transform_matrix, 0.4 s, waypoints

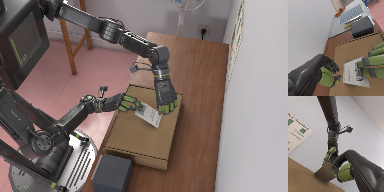R 520 1 116, 94 -4 -33, 33 -2 94, 0, tips 16 43 122, 23 54 124, 7 55 124, -10 43 56, -22 42 51. L 607 14 122, -2 5 -100, -50 87 6, 11, tips 16 -34 124, 21 -60 126, 4 -60 125, -13 -60 122, -28 -62 109. Base. Camera 734 -757 1041, -17 66 -73, 97 25 0
right matrix: 0.040 0.333 0.942 0.520 0.999 -0.017 -0.037 0.001 0.003 0.943 -0.334 0.116; gripper: 0.000; thumb: 0.016 0.043 0.122; index: 0.023 0.054 0.124; middle: 0.007 0.055 0.124; ring: -0.010 0.043 0.056; little: -0.022 0.042 0.051
left matrix: -0.868 -0.496 -0.025 0.607 -0.497 0.866 0.051 0.014 -0.004 0.057 -0.998 0.122; gripper: 0.011; thumb: 0.016 -0.034 0.124; index: 0.021 -0.060 0.126; middle: 0.004 -0.060 0.125; ring: -0.013 -0.060 0.122; little: -0.028 -0.062 0.109
base: 0.000 0.000 0.000

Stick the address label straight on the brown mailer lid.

right matrix: 0.040 0.333 0.942 0.514 0.999 -0.017 -0.037 0.001 0.004 0.943 -0.333 0.100; gripper: 0.001; thumb: 0.017 0.048 0.120; index: 0.023 0.051 0.123; middle: 0.006 0.052 0.123; ring: -0.011 0.043 0.056
left matrix: -0.868 -0.496 -0.025 0.595 -0.497 0.866 0.051 0.012 -0.004 0.057 -0.998 0.106; thumb: 0.015 -0.034 0.124; middle: 0.004 -0.059 0.126
